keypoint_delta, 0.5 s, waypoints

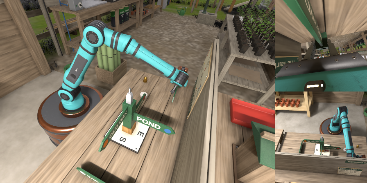R 348 656 824, 28 71 65, -92 0 39, 40. Camera 712, 3 68 74, 100 -5 0

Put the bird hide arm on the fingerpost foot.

R501508501499501500499501500
